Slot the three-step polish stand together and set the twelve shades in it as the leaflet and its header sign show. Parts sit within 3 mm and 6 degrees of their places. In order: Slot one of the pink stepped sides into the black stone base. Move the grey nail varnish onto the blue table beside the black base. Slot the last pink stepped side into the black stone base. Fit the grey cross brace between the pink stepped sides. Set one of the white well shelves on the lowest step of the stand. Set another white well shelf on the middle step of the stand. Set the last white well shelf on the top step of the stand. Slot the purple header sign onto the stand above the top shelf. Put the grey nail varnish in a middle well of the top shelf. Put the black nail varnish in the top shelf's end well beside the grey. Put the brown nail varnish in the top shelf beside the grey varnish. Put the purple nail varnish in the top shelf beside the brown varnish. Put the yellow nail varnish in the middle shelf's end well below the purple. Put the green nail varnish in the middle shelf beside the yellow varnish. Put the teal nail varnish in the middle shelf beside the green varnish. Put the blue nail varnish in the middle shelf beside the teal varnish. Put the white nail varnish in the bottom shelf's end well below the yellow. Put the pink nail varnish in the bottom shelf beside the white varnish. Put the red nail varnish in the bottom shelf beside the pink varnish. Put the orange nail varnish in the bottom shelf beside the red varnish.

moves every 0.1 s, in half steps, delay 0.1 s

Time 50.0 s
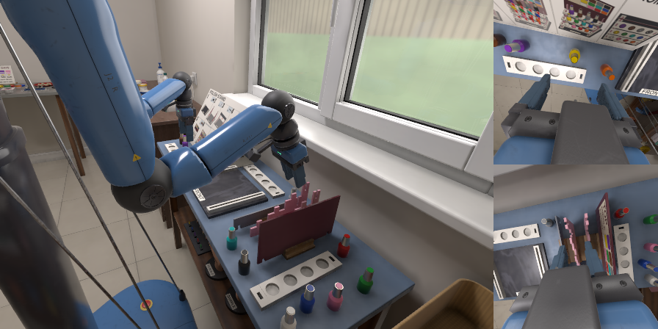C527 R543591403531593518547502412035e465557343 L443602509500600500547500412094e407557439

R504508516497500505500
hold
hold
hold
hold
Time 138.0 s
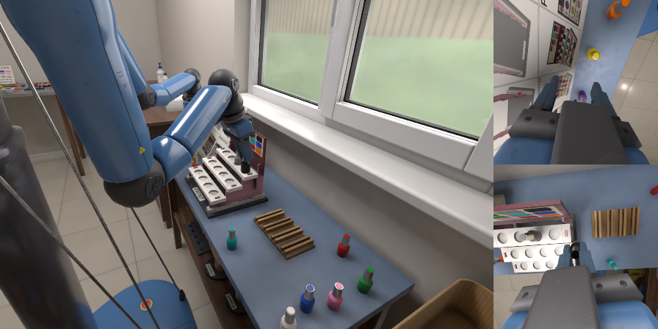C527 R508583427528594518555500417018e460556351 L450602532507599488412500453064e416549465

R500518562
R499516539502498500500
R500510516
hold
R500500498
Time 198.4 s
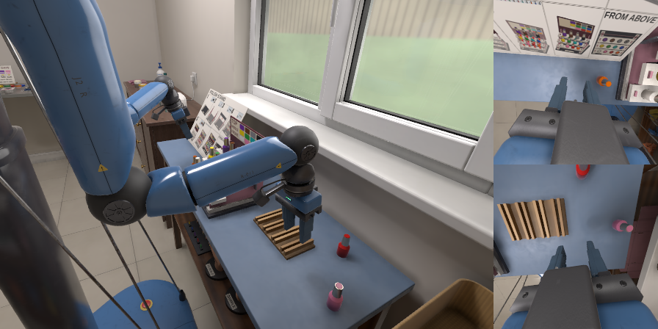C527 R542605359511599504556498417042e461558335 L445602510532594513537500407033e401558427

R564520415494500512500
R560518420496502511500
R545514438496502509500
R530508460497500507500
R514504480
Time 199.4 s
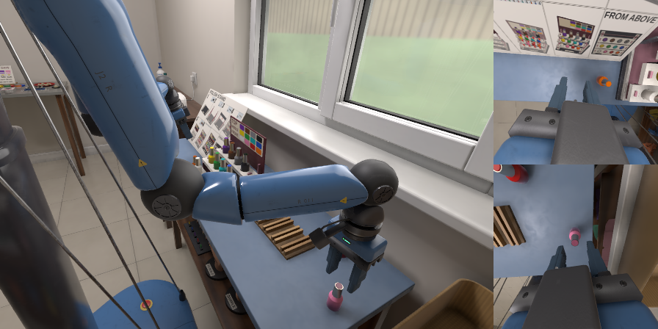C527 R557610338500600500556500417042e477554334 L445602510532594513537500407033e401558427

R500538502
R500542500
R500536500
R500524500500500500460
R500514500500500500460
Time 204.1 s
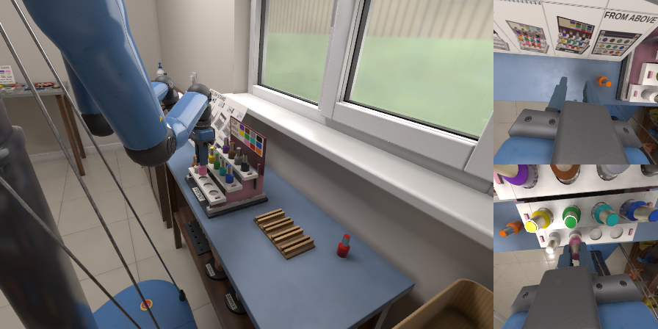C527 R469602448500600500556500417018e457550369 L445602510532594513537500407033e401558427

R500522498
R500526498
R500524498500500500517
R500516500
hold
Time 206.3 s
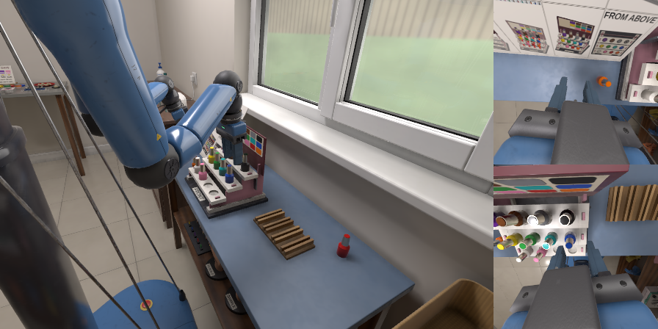C527 R502590425507599508561502421043e462555353 L445602510532594513537500407033e401558427

R591518440504496493500
R590522438504494493500
R591524440504494493500
R591526440504496491500
R589526440504496491500
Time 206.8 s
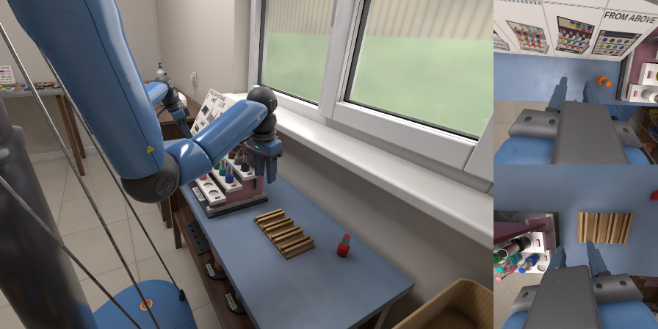C527 R527596409513598513565501424043e464556346 L445602510532594513537500407033e401558427

R589526440504496493500
R589524440506496492500
R591524440506496492500
R591526440504494493500
R591526440504494493500
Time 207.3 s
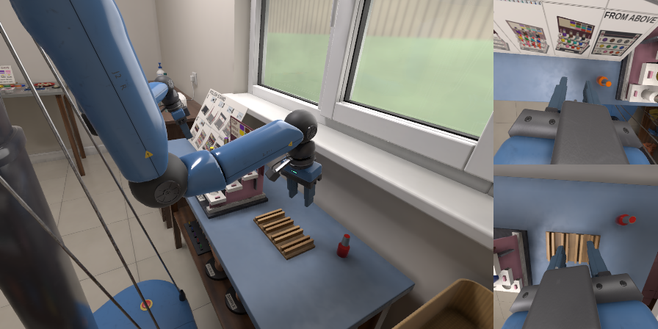C527 R551603392518597519569501427043e471556343 L445602510532594513537500407033e401558427

R589524442504496493500
R585524443506496490500
R580522446506494490500
R562516459
R541510472501500498500
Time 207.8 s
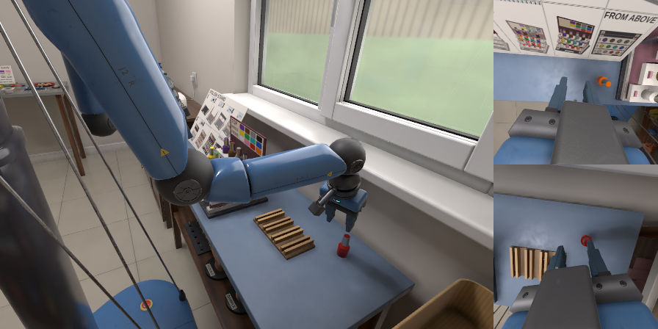C527 R573609377523594525572500431043e483552341 L445602510532594513537500407033e401558427

R519506485
hold
hold
hold
hold
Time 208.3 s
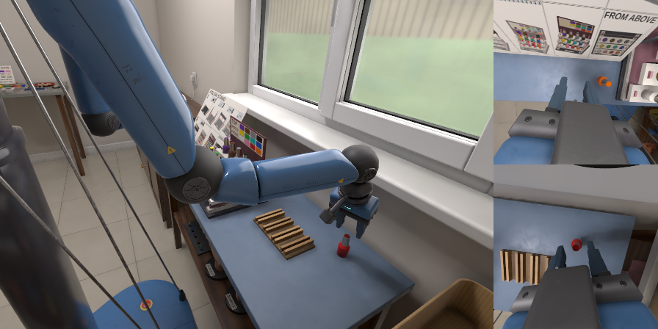C527 R575610376524594525572500430043e484552341 L445602510532594513537500407033e401558427

hold
hold
R499500502
hold
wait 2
R500512500
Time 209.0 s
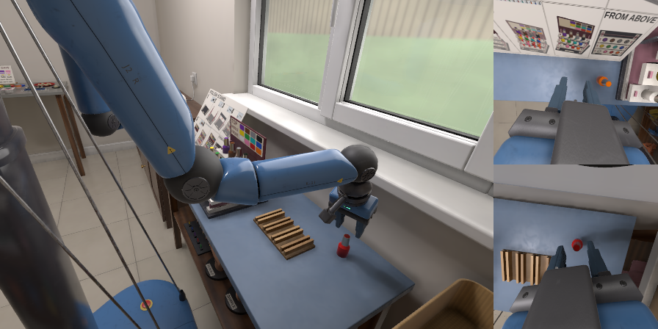C527 R575610376524594525572500430043e484552341 L445602510532594513537500407033e401558427

R500526500
R500536500
R500540500
R500536500
R500526500500500500460
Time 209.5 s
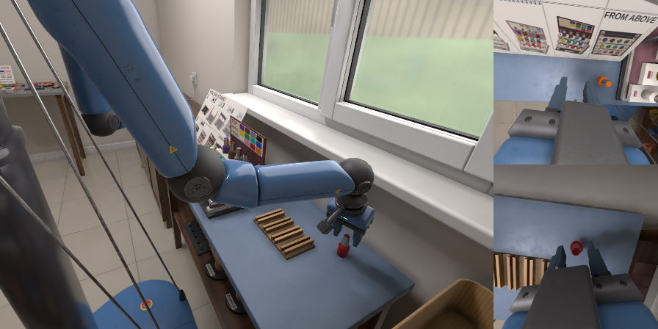C527 R575619376524594525572500430043e485551341 L445602510532594513537500407033e401558427

R500512500500500500460
R500504500500500500460
hold
R500500500500500500463
hold
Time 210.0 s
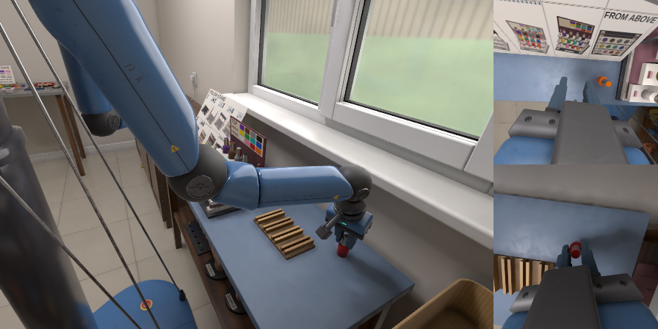C527 R575621376523594525572500430018e486551342 L445602510532594513537500407033e401558427

hold
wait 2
R498478500
R493456504500498500500
R475438516500496500500
R453430527500492500500
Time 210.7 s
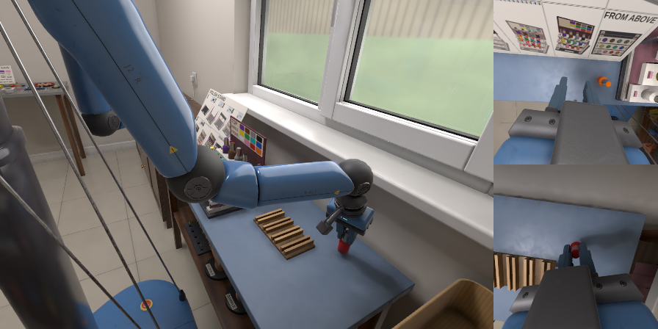C527 R574615377523594525572500431018e482552341 L445602510532594513537500407033e401558427

R437430537500488500500
R426438544500486500500
R421446549500486500500
R419452550500486502500
R415456551500484502500
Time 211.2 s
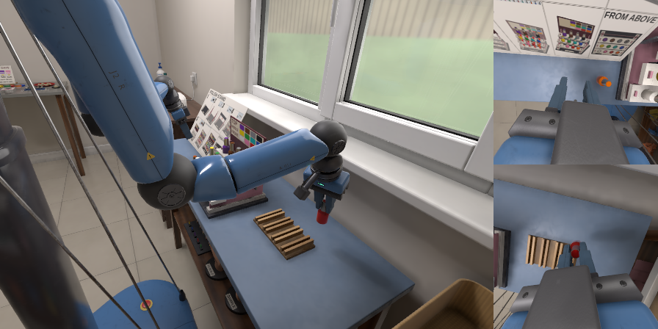C527 R556598388521594527580499439018e470556341 L445602510532594513537500407033e401558427

R414458553500484502500
R414458553500484500500
R414460553500484500500
R414464553500484502500
R414464553500484502500
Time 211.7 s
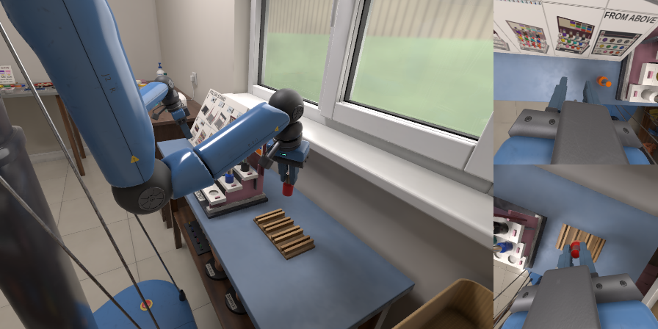C527 R532586402517594529588499452018e461557340 L445602510532594513537500407033e401558427

R412466553500484502500
R410470554500482502500
R410474556502482500500
R410478556502484500500
R408484556500484502500
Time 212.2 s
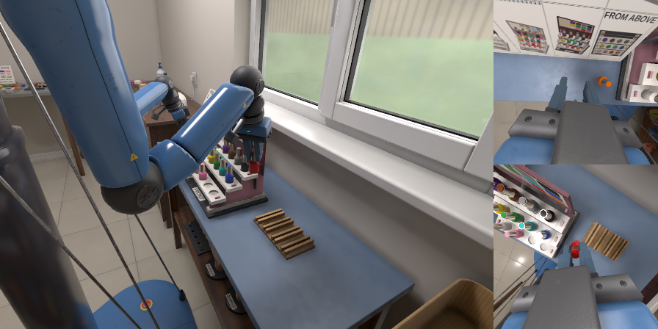C527 R508578417513594532594499466018e457558341 L445602510532594513537501407033e401558427

R408494556500482502500
R408510556500482502500
R412526555500484502500
R423548549500484500500
R435568540500486500500
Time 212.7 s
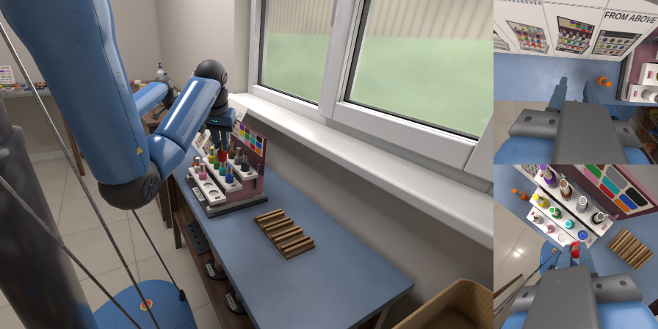C527 R484580432507594533598500480018e455557344 L445602510532594513537500407033e401558427

R454584525500490502500
R473588515
R487572507
R497550503
R498526500
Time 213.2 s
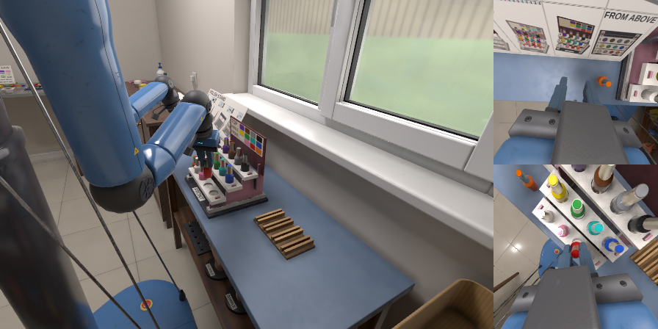C527 R475600437504594533599500486018e454558341 L445602510532594513537500407033e401558427

hold
hold
hold
R502510500
R502520500
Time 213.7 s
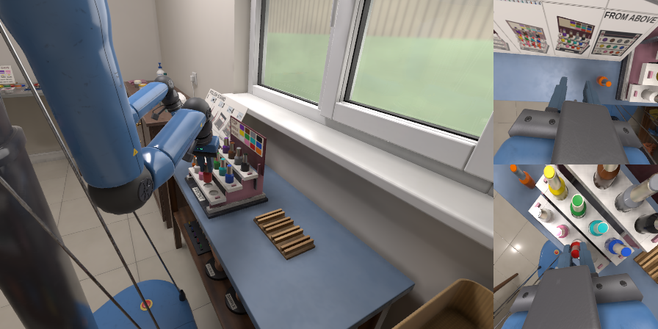C527 R475603437504594534599500486018e453558341 L445602510532594513537500407033e401558427

R500520498
R500516498
R500514500
R500512500500500500517
R500508500
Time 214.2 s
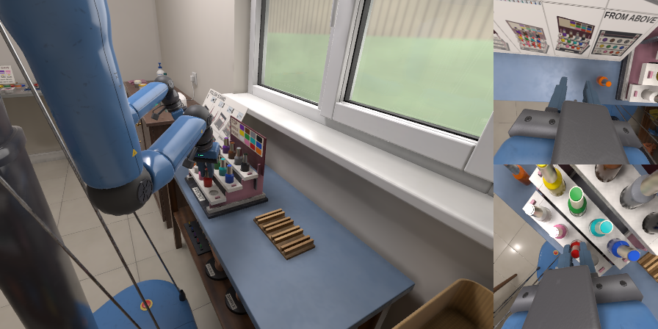C527 R475608437504594534599500486018e453558340 L445602510532594513537500407033e401558427

R500504500
hold
hold
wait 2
R500480500 L507504486499496502508
R501458496 L514512472497492507500
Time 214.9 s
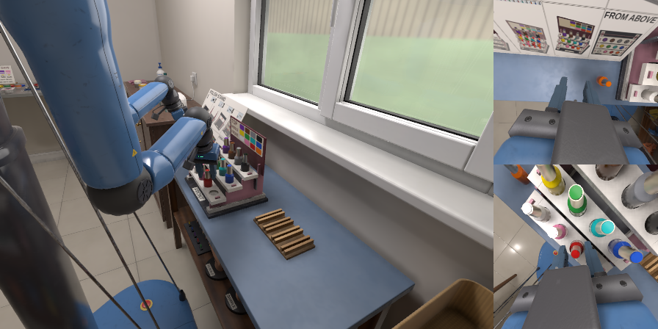C527 R475608437504594533599500486035e453558340 L445602510532594513537500407033e401558427

R506440480 L522518454494486510500
R511434458 L529522438493482512500
R520444434 L530524434493482514500
R525462414 L529524438493482514500
R527484403 L522518452494486510500
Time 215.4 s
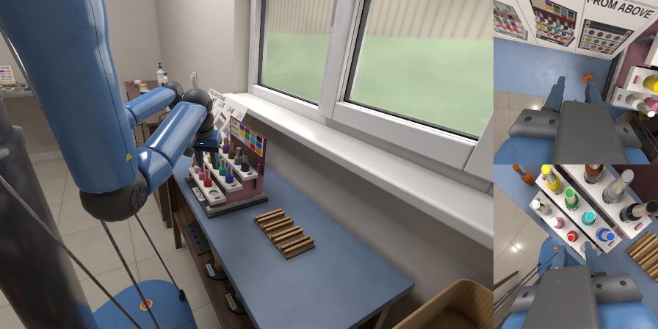C527 R478593426504594534599500486035e451558331 L452608495519598511550500414041e397558422

R526500401 L513512468495490505500
R526516401 L507506484497496503500
R525526406
R523534413
R521538421
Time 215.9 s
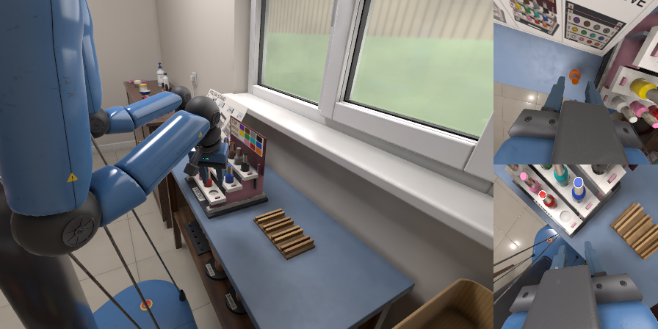C527 R485596400504594534599501486035e438555314 L455610489514598510555500417041e396558422

R517532441
R512522462
R504512483
hold
hold
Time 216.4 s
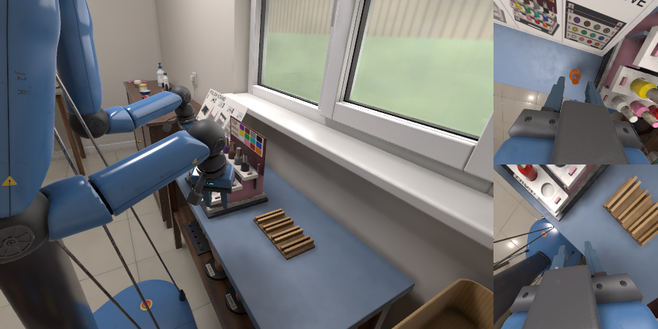C527 R488602388504594534599501486035e431553311 L455610489514598510555500417041e396558422

hold
L500512500
L500526500
L500536500
L500542500
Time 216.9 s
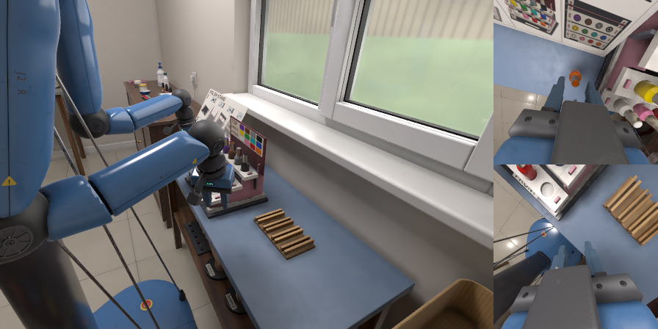C527 R488602388504594534599500486035e431553311 L455615489514599509555500417041e396558422

L500536500
L500524500500500500460
L500512500500500500460
L500506500500500500460
hold
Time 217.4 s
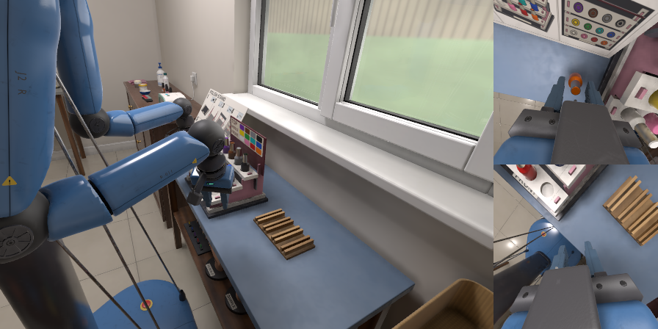C527 R488602388504594534599500486035e431553311 L455621489514599509555500417029e396558422

L500500500500500500471
hold
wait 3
L500476500
L500450498
L503424493501500498500
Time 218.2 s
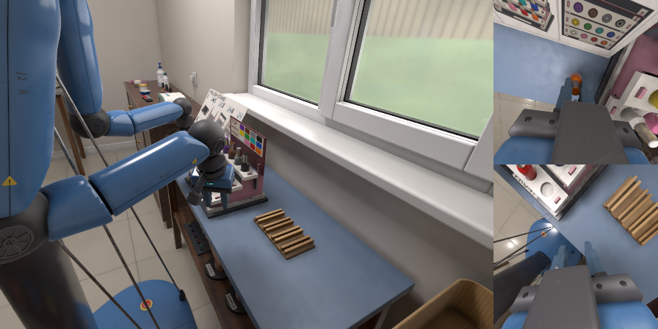C527 R488602388504594534599500486035e431553311 L455618489514599510555500417017e396558422

L507406486503500497500
L513398474505500495500
L518400463508500492500
L525406449509500488500
L533416437509500484500
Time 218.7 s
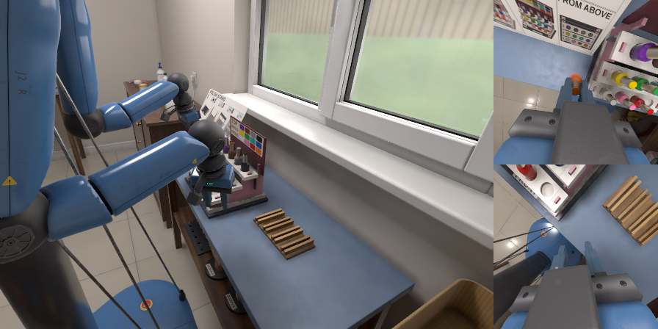C527 R488602388504594534599500486035e431553311 L458592483520597515556502417017e392557419

L538428425506500482500
L542440416504500483500
L542452408499500486500
L543462402494502491500
L544476397491502498500
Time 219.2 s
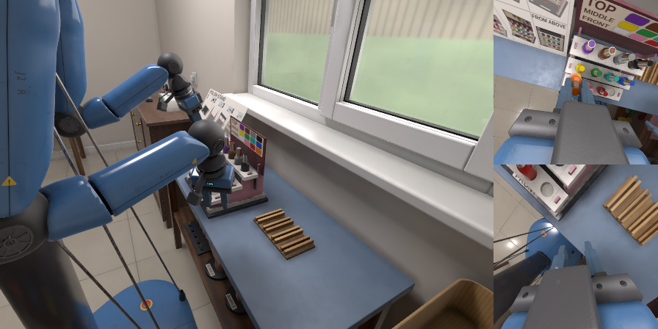C527 R488602388504594534599500486035e431553311 L468575460533593519556497417017e384556421

L543490395489502505500
L542512398487500513500
L537534403488500521500
L530560417493500522500
L522582435496500517500
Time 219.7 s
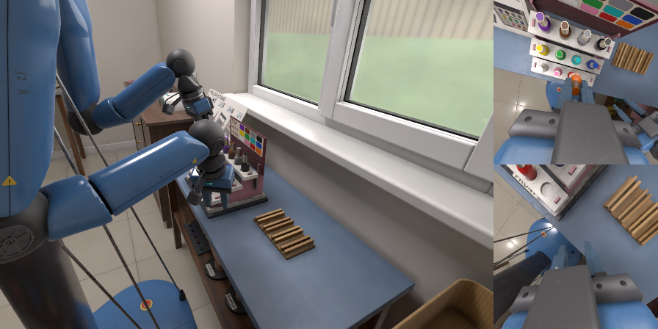C527 R488602388504594533599500486035e431553311 L479578434523597511556496417017e396558428

L515596458496502511500
L507596476497502507500
L502578489
L501554496
L500528498500500500500
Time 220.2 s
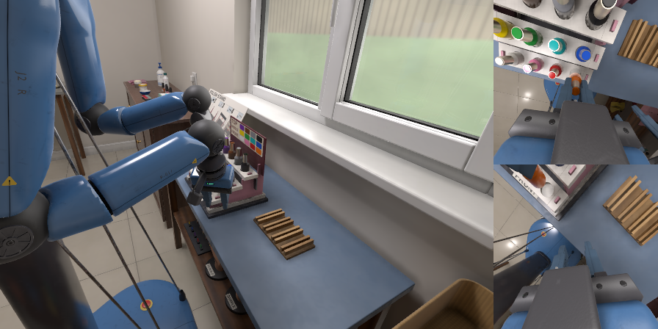C527 R488602388504594534599500486035e431553311 L481600426515598509556500417017e395558429

L500508500
hold
hold
L500510500
L500522500
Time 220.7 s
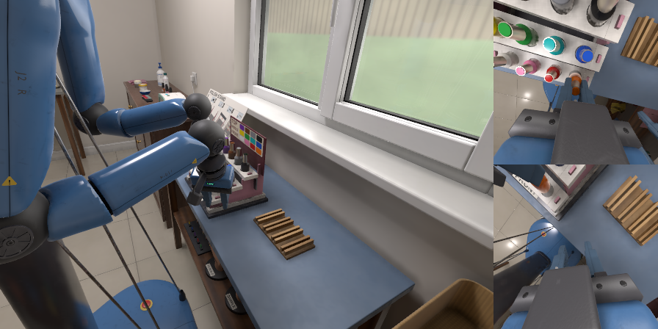C527 R488602388504594534599500486035e431553311 L482604425515598509556500417017e394558429

L500526500
L500524500500500500517
L500516500
hold
L500500500
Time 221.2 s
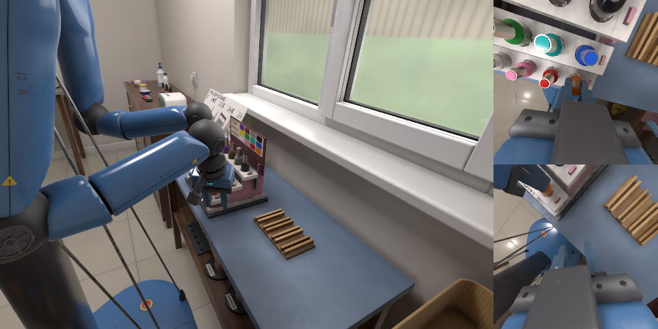C527 R488602388504594534599500486035e431553311 L482609425514598509556500417026e394558429

hold
hold
L500500500
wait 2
L500480500
L499458502500500500540
L494436512500500500540
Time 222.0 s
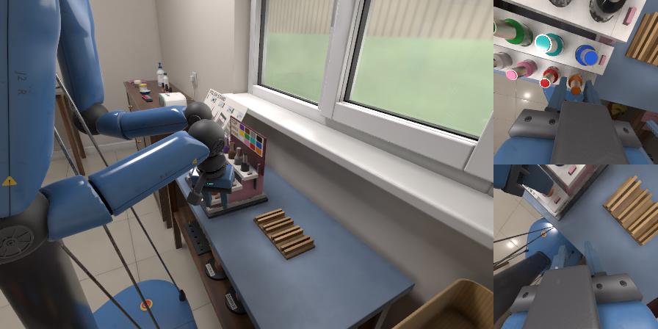C527 R488602388504594534599500486035e431553311 L482606426515598509556500417034e394558429

L487422526500500500540
L478430548500500500540
L469448571500500502527
L462470585
L458488592
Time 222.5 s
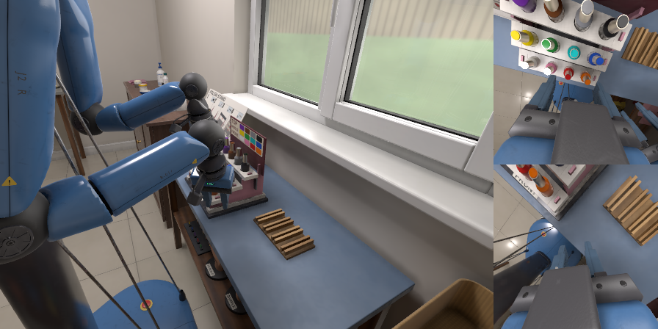C527 R488602388504594534599500486035e431553311 L476589438515599509556499417080e392558427

L458500594
L458506594
L458510592
L458514592
L458518594
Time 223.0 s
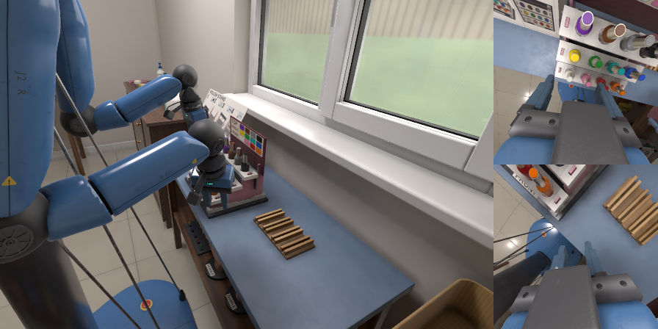C527 R488602388504594534599500486035e431553311 L465589463514599509556499417080e390557421

L458520594
L458520594
L458524592
L458528592
L459528590
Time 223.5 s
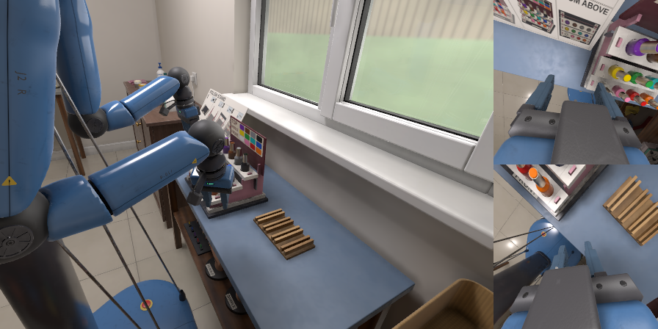C527 R488602388504594534599500486035e431553311 L453595488514599509556499417080e398558423

L462528585
L465528578
L473522562
L481514541
L490508521
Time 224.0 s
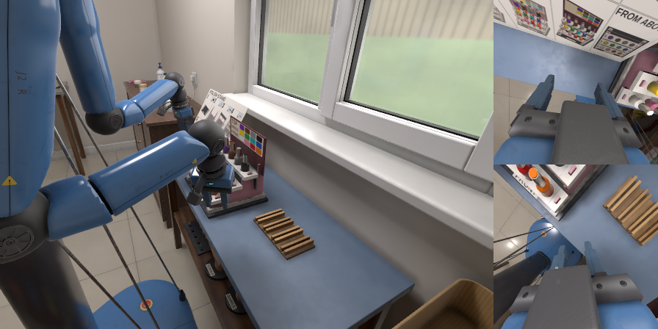C527 R488602388504594534599500486035e431553311 L445602508514599509556500417080e403558432

L497502505
hold
hold
hold
hold
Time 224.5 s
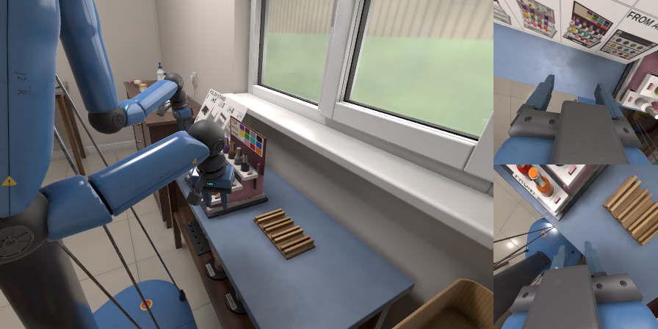C527 R488602388504594534599500486035e431553311 L444602510514599510556500417080e403558432

hold
hold
hold
hold
hold
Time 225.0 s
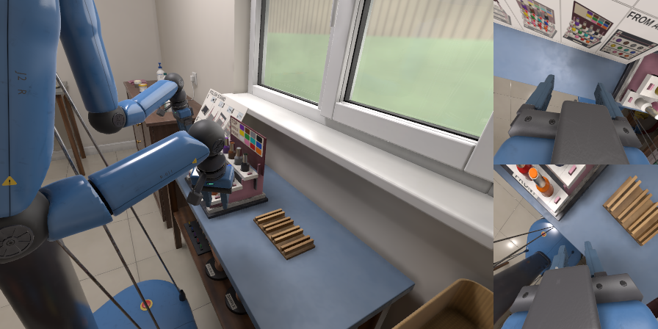C527 R488602388504594534599500486035e431553311 L444602510514599510556500417080e403558432

hold
hold
hold
hold
hold
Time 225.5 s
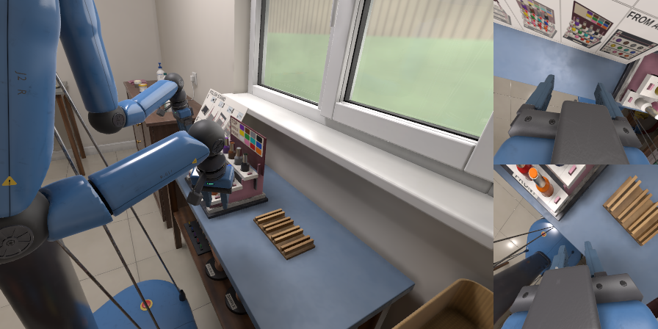C527 R488602388504594534599500486035e431553311 L444602510514599510556500417080e403558432

done
